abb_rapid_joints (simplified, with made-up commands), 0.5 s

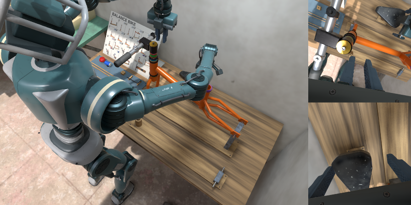R joints 79 32 -94 50 -91 77 109, 599 -306 200, -1 0 -100, -100 2 1, 110. L joints 114 -15 -94 51 -65 98 74, 455 -131 492, 0 0 -100, 14 -99 0, 20. Torso joints 458. Base. Camera -185 -549 1106, 47 33 -82, 58 -81 0
T_ROB_R: MoveAbsJ [78.7,32.2,-93.7,49.8,-91.0,76.9,109.0], v10, fine, tool0;
T_ROB_R: g_MoveTo 109.8;
T_ROB_L: MoveAbsJ [114.4,-14.6,-93.7,50.7,-65.3,97.6,74.5], v10, fine, tool0;
T_ROB_L: g_MoveTo 20.2;
Set_torso [458.4];
Set_base [0.0,0.0,0.0];

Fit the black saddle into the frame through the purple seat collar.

T_ROB_R: MoveAbsJ [76.2,20.6,-93.2,34.1,-90.7,75.2,105.0], v150, fine, tool0;
Set_base [0.1,0.0,0.0];
